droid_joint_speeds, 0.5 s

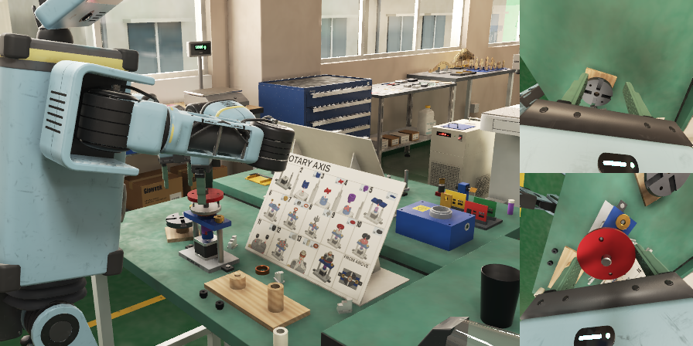R joints 84 15 -84 103 75 -94 132, 375 -2 191, 0 1 -100, 71 70 1, 94. L joints 83 49 -88 100 77 -82 -60, 455 265 141, 0 0 -100, 93 -37 0, 64. Torso joints 508. Base. Camera -389 -1135 643, 62 73 -28, 76 -65 -2

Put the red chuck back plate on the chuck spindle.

[-0.04, 0.00, -0.03, -0.02, -0.04, 0.03, -0.01, 0.24, 0.00, 0.00, 0.00, 0.00, 0.00, 0.00, 0.00, 0.42, 0.000, 0.000, 0.000, 0.000]
